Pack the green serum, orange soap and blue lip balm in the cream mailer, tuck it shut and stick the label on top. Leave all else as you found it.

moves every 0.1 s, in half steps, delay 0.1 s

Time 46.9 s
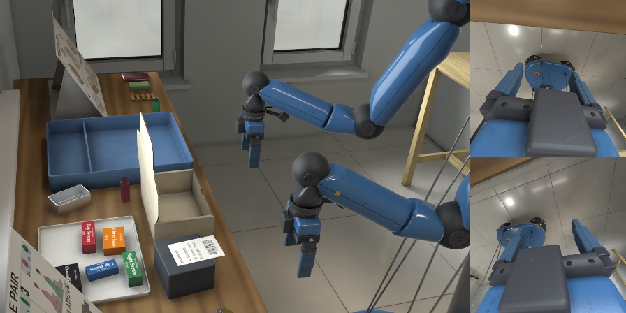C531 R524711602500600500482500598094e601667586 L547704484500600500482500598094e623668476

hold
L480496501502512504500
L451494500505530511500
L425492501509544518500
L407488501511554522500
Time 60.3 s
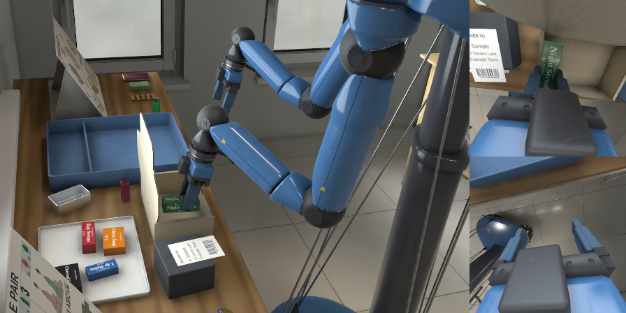C531 R500699662475597493473500596094e570668614 L481706534477597492474501596031e559673493

L486576525
L490576507502500499500
L495562498
L497546499502500499511
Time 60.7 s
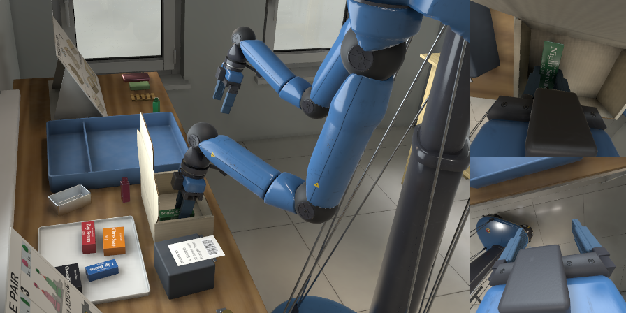C531 R501699662475597493473500596094e570668614 L479722539480598494471500596031e555673496

L498524501
hold
hold
hold
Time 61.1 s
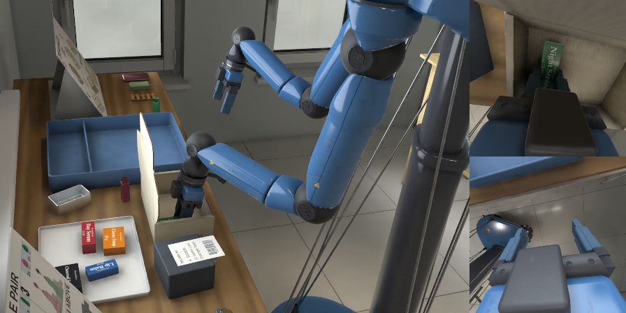C531 R501699662475597493473500596094e570668614 L478727539480598494470499596036e555673496

L500500500
hold
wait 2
L500470500
L502440499498502501503
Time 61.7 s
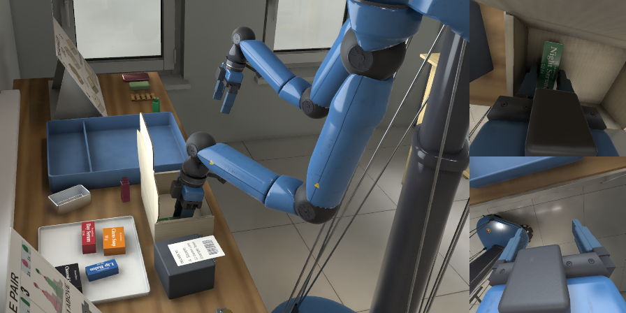C531 R501699662475597493473500596094e570668614 L478726539480598494470500596042e555673496

L504418494496508500500
L504412485493518499510
L509436469487538500500
L515466453479556499507
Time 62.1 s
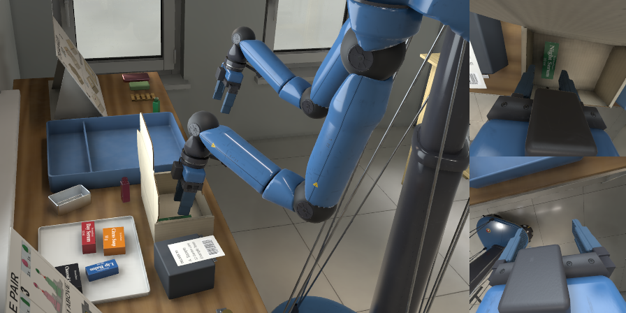C531 R501699662475597493473500596094e570668614 L479710538479598493477502597052e554672497

L517484445478564500500
L517490443478566500508
L516492446476568501500
L516492446475568499508
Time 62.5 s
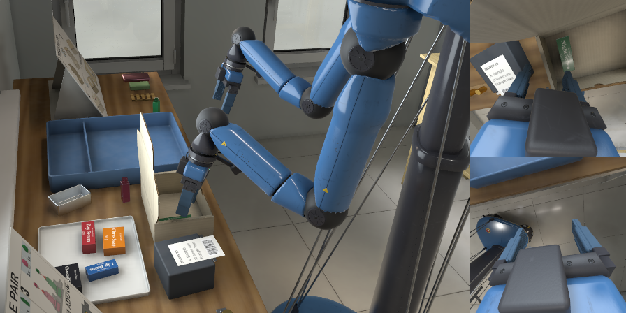C531 R501699662475597493473500596094e570668614 L483705525474596488530520593067e563674490

L516492447475566499500
L516492447476566501508
L516492447478568500500
L514492446478568500506
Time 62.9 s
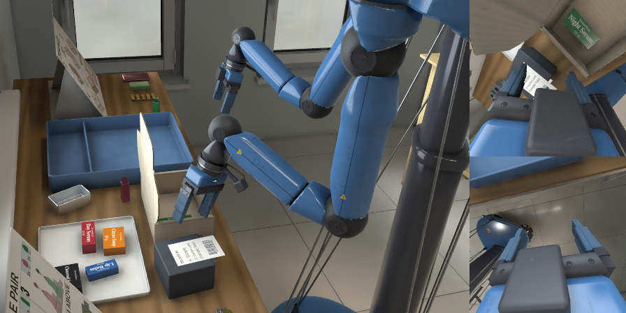C531 R501699662475597493473500596094e570668614 L487703513468594486572534561083e574673484

L505492446477566498500
L494494447477568498504
L476494447478568495500
L458496447478566491500
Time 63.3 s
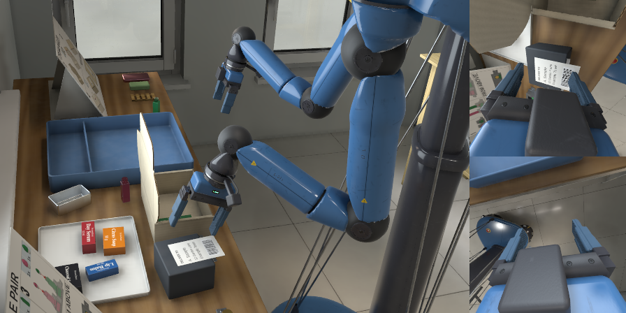C531 R501699662475597493473500596094e570668614 L487701502463592488591538517093e580673483

L434498448479566488500
L413500449480566486500
L400504464482566482500
L396508484485566478500
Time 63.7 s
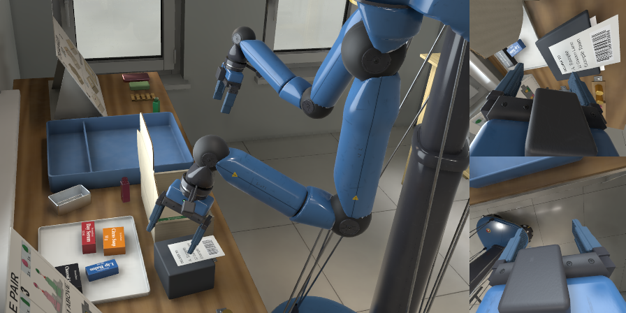C531 R501699662475597493473500596094e570668614 L474701490467594492589529464093e568674488

L407512519491562473500
L420518555498558470500
L432520576503552470500
L443520584505546469500
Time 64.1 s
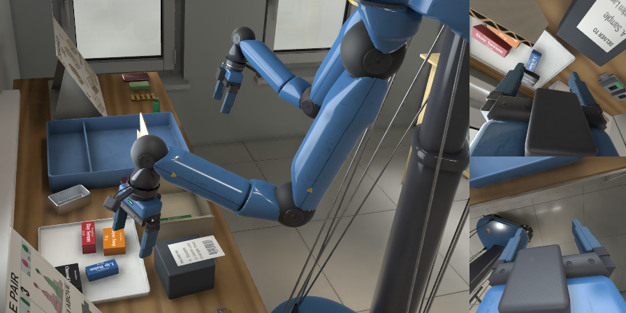C531 R501699662475597493473500596094e570668614 L453705494485599499565509425093e538669490

L451520582506540471500
L454518574506538472500
L458516565506534477500
L465512555504528480500
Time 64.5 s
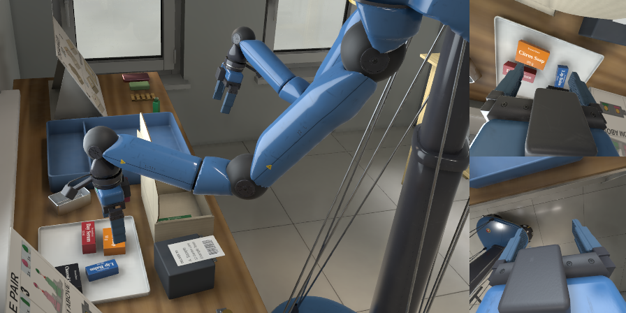C531 R501699662475597493473500596094e570668614 L440709511509599504538500407093e514656496

L478508537503520487500
L493502517
hold
L502500499
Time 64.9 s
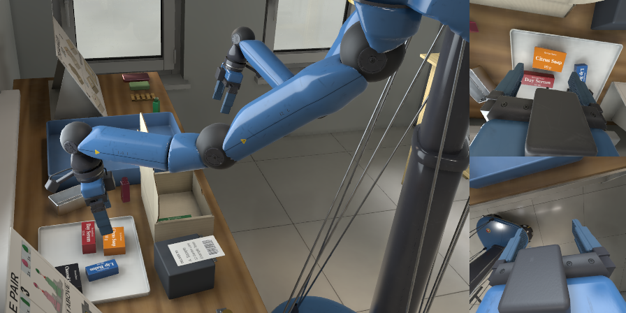C531 R500699662475597493473500596094e570668614 L435711519520598504523499403093e501644501

L500500500500500500500
L500500500
hold
L504514500
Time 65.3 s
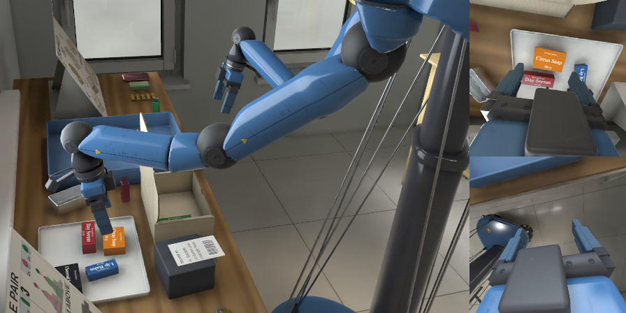C531 R501699662475597493473500596094e570668614 L435711519520598504523499403093e501644501

L511536499
L515552499502502499500
L515556499
L512552501
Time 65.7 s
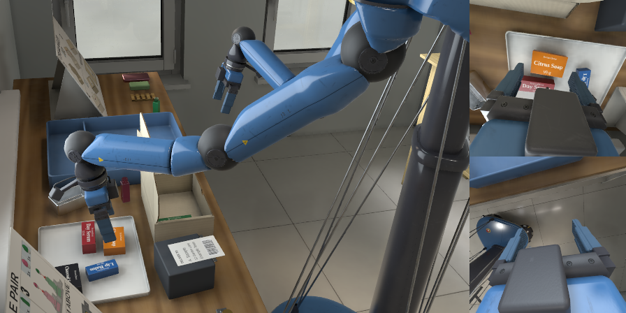C531 R501699662475597493473500596094e570668614 L438720519521598505522500402093e502645501

L510548502
L507534501
hold
hold
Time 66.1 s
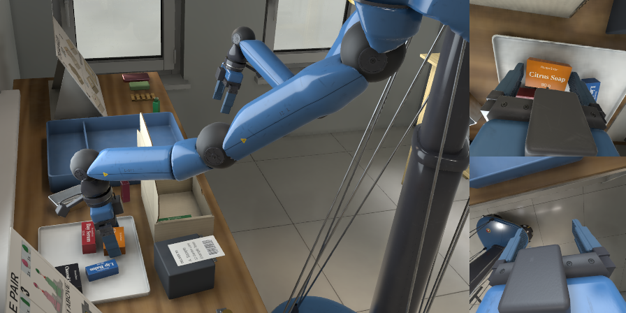C531 R501699662475597493473500596094e570668614 L440729520521598505522500402093e501644501

hold
L500500500500500500481
hold
hold
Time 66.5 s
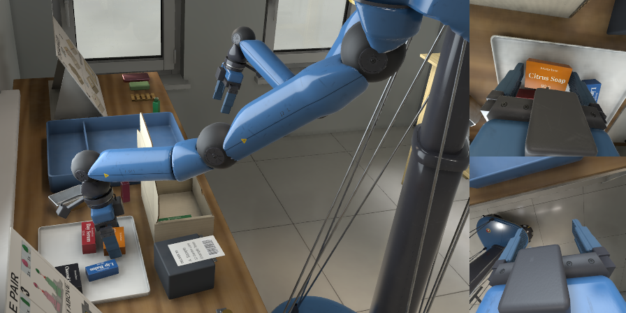C531 R501699662475597493473500596094e570668614 L440729520521598505522500402093e501644502

hold
hold
hold
hold
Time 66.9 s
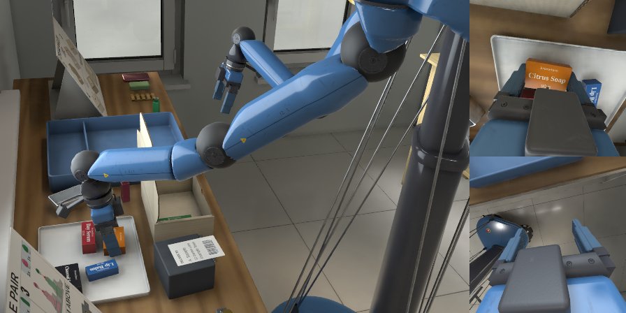C531 R501699662475597493473500596094e570668614 L439729520521598505522500402079e501644502

L500500500500500500493
L500490500500500500504
L500474500
L502462499
L502460499
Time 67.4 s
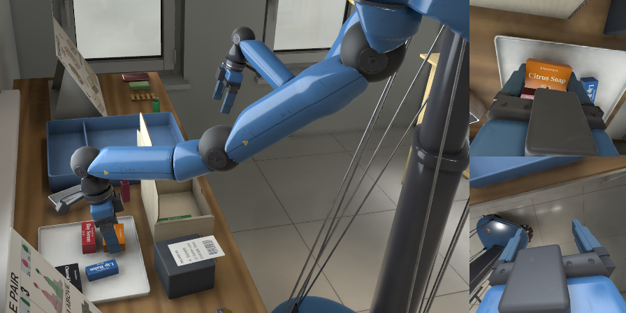C531 R501699662475597493473500596094e570668614 L439725520520598505522500402079e502645501

L503470501
L500484500500500500500
L500496500
hold
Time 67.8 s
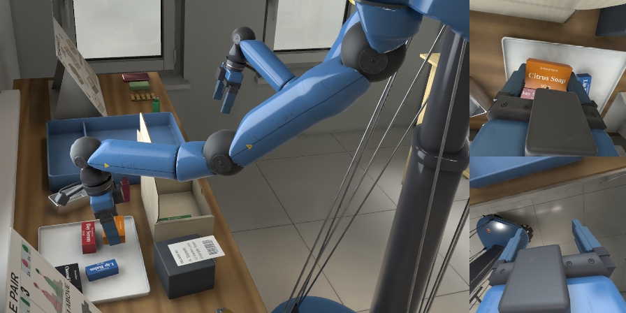C531 R501699662475597493473500596094e570668614 L440720520520598505522500402079e505648501

hold
hold
hold
L501468497
L505440491500496504500
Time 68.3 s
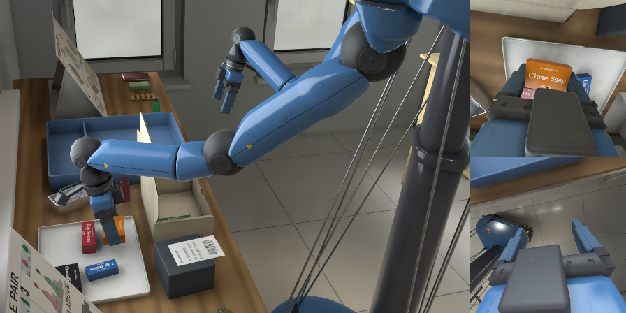C531 R501699662475597493473500596094e570668614 L440718519520598505522500402079e505649501

L515444471499484512500
L527456451497474517500
L534462439494470521500
L543472419494460528500
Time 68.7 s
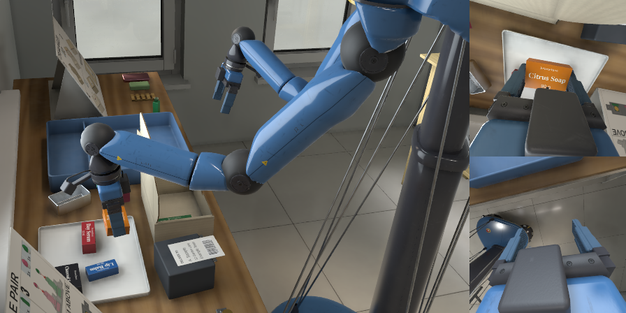C531 R501699662475597493473500596094e570668614 L443708512509599505535502407079e515657497

L550480402494450534500
L561484401495444536500
L570484410495438536500
L584486445500434531500
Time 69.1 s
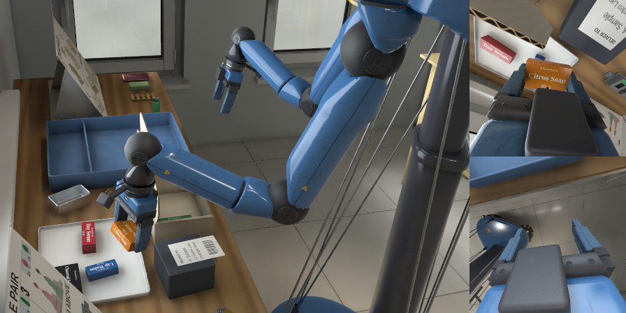C531 R501699662475597493473500596094e570668614 L455703492482598499567512427079e538669490

L598490486507434528500
L605496524513434522500
L603500556519434515500
L578502586524440504500
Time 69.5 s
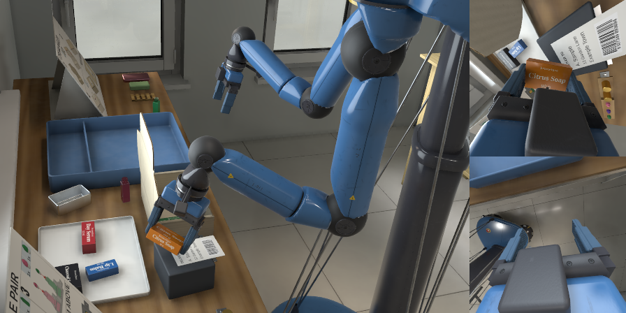C531 R501699662475597493473500596094e570668614 L480701494464593491591533476079e575673487

L549506609527450496500
L516510624526462485500
L487512629527474478500
L469510631528480475500
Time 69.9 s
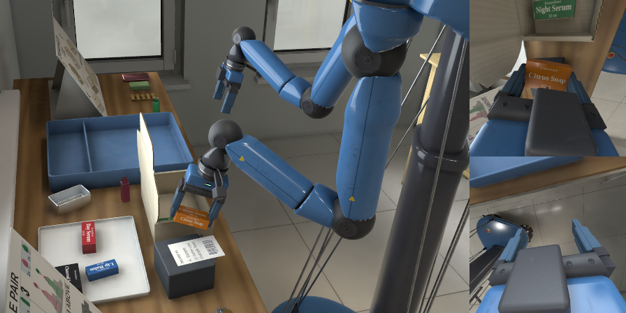C531 R501699662475597493473500596094e570668614 L485702516472596498595528509079e572674485

L464508631526484476500
L464510627526486476500
L467516619524488477500
L473540582516492483500
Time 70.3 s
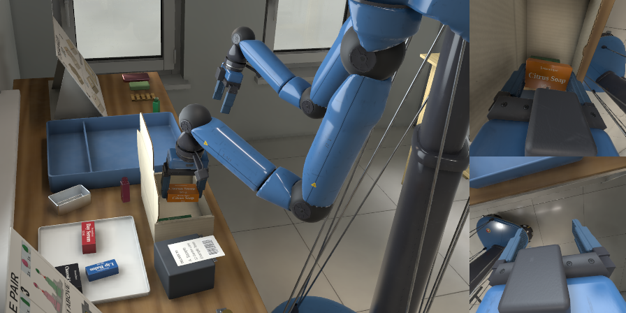C531 R501699662475597493473500596094e570668614 L477706548491598516596505526079e548671499

L480566541509496491500
L486578513505498497500
L490578503
L495564498
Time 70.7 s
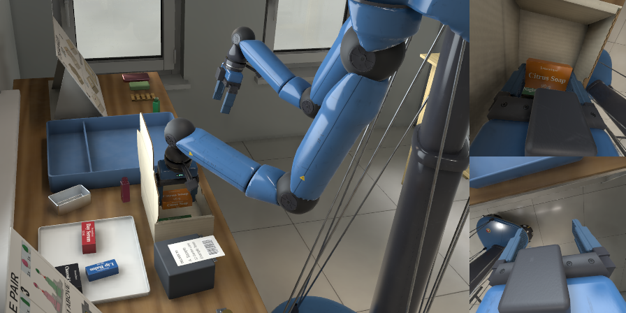C531 R501699662475597493473500596094e570668614 L473722553494598520596500529079e545670501

L496546497501502502511
L497526499
L498508501500500500500
hold
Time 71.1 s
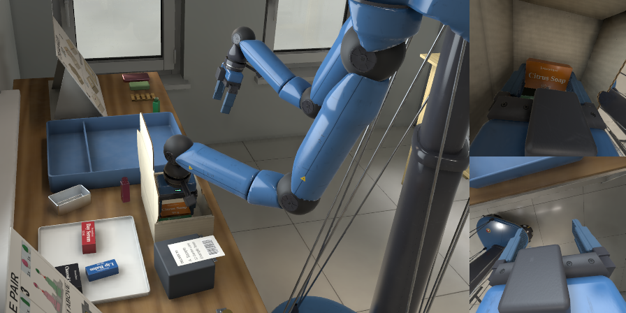C531 R501699662475597493473500596094e570668614 L473729553494598520596500528086e546670500

hold
hold
L502472499
L501442497
L502418495
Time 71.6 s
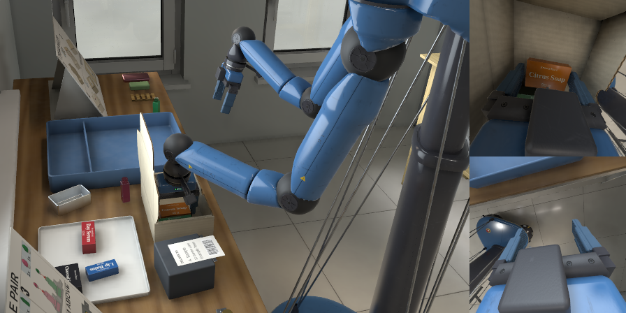C531 R501699662475597493473500596094e570668614 L473726553494598520596500528090e545670501

L505408484497498504496
L516424450492494511500
L529450414486490518493
L536470391484488521500
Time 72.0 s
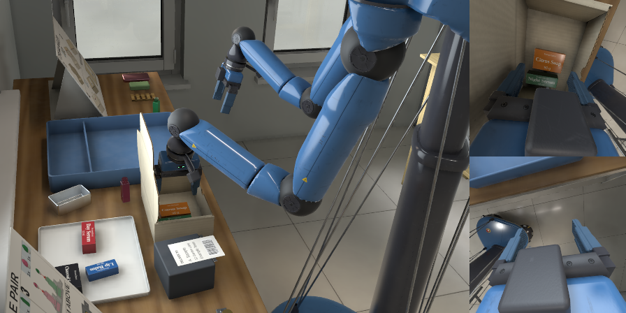C531 R501699662475597493473500596094e570668614 L475708547489598517595505531086e548671499

L538482381483486524497
L532486379485486523500
L519488379490488520500
L490490385503492512500
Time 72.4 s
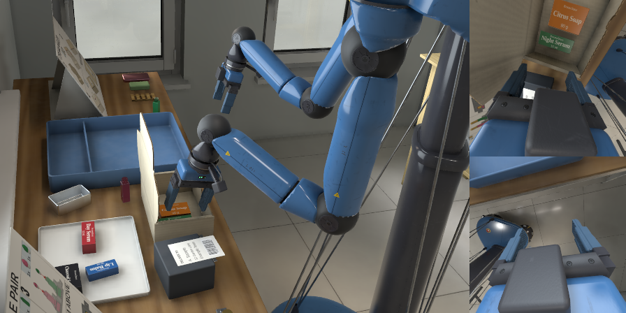C531 R501699662475597493473500596094e570668614 L483703523471596504589525538080e567674488

L461492397517498503500
L428498422531502491500
L406502444539506485497
L398508450539506485500
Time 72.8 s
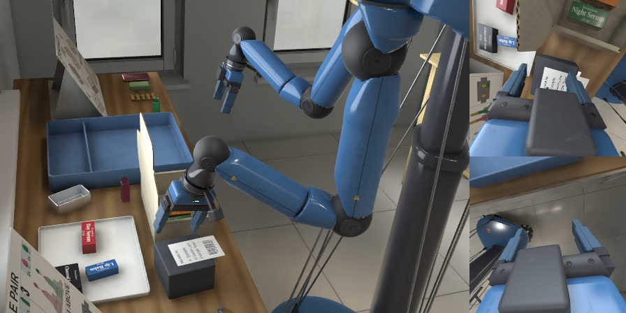C531 R501699662475597493473500596094e570668614 L472701499471594520588518544080e561674488

L400516455532504489500
L406526459523498493500
L414536462513494496500
L430538470504492498500
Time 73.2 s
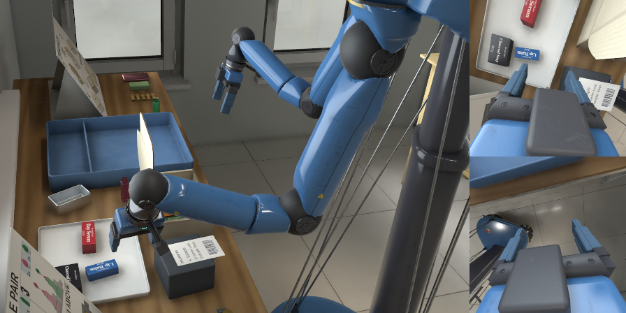C531 R500699662475597493473500596094e570668614 L451706489479589541590501545077e538669481

L449532478500492500500
L474520488
L492506497
hold
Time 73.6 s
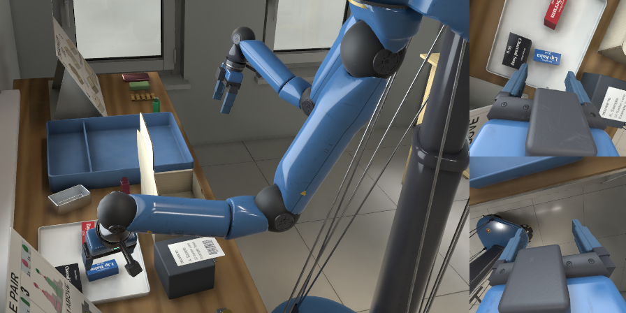C531 R501699662475597493473500596094e570668614 L441712485478588542588499548077e532666479

hold
hold
hold
L495522513500500500505
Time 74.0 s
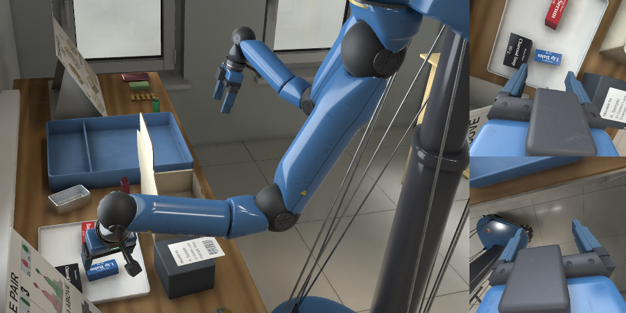C531 R501699662475597493473500596094e570668614 L441712485478588541588500548077e532666479

L491544527500502500507
L488552530500504500500
L489550528
L490546525
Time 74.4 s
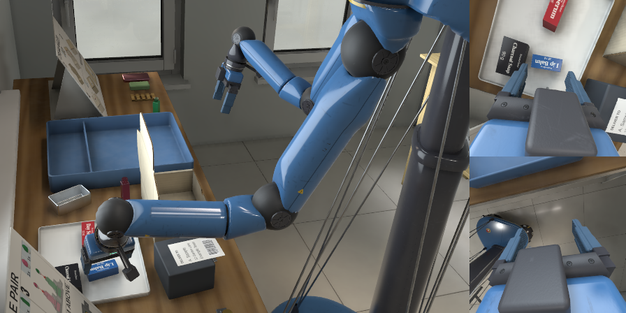C531 R501699662475597493473500596094e570668614 L439720490478588542589500547084e530666481

L491538518
L494522510
L499506503
hold
